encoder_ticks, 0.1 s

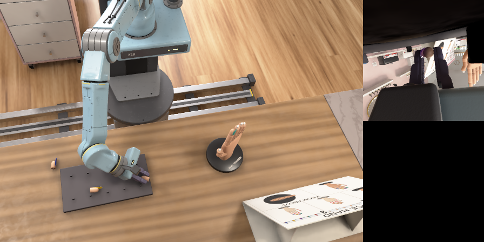R joints 27 69 12 62 36 68 43, 753 -102 33, 39 72 -58, -88 48 0, 15. Torso joints 498. Base. Camera 1141 -174 1129, -46 20 -87, 23 97 10
2352,2829,2183,2757,2456,2816,2541,15,498,0,0,2048

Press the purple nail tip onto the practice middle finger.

2329,2771,2174,2813,2463,2759,2536,0,498,0,0,2048
